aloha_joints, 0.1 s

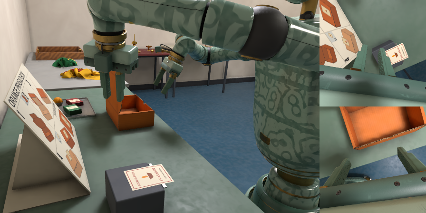R joints 51 67 -33 133 -155 111 6, 472 -312 156, 45 1 -89, 15 -99 7, 101. L joints 114 9 -95 37 -106 114 -126, 658 107 252, -3 -23 -97, -89 45 -8, 24. Torso joints 249. Base. Camera 645 681 428, -16 -93 -34, -99 16 4
[1.988, 0.158, -1.653, 0.641, -1.843, 1.990, -2.194, 0.22, 0.882, 1.175, -0.570, 2.320, -2.710, 1.943, 0.104, 0.92, 0.249, 0.000, 0.000, 0.000]

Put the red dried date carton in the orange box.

[1.988, 0.155, -1.654, 0.638, -1.843, 1.990, -2.195, 0.22, 0.878, 1.176, -0.567, 2.319, -2.707, 1.939, 0.104, 0.92, 0.249, -0.001, -0.012, 0.012]
